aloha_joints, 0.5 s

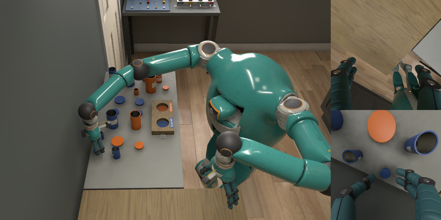R joints 89 44 -75 45 91 -84 -66, 629 -283 43, 0 -1 -100, 8 100 -1, 45, tips 0 -32 145, 12 30 147, -12 30 147. L joints 94 77 -61 111 -74 100 -33, 420 255 228, 0 0 -100, 0 -100 0, 126, tips 0 75 145, 12 -74 147, -12 -74 147. Torso joints 472. Base. Camera 877 561 1119, -42 -56 -71, -81 59 1
[1.647, 1.353, -1.056, 1.931, -1.294, 1.740, -0.578, 1.00, 0.000, 0.075, 0.145, 0.012, -0.074, 0.147, -0.012, -0.074, 0.147, 1.546, 0.765, -1.306, 0.787, 1.591, -1.465, -1.158, 0.35, 0.000, -0.032, 0.145, 0.012, 0.030, 0.147, -0.012, 0.030, 0.147, 0.472, 0.000, 0.000, 0.000]

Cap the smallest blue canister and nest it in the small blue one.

[1.647, 1.353, -1.056, 1.932, -1.294, 1.740, -0.577, 1.00, 0.000, 0.075, 0.145, 0.012, -0.074, 0.147, -0.012, -0.074, 0.147, 1.515, 0.735, -1.303, 0.736, 1.577, -1.433, -1.187, 0.25, 0.000, -0.023, 0.145, 0.012, 0.022, 0.147, -0.012, 0.022, 0.147, 0.472, 0.000, 0.000, 0.000]
